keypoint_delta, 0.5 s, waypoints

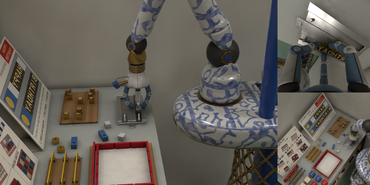R -16 816 1477, 0 100 -1, -5 1 100, 34, tips 0 -26 147, 21 13 147, -21 12 147. Base. Camera 851, -1 46 89, 100 2 0

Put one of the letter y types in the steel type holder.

R501500493499501496499501505t500501500i501500500m499500500 B500500500
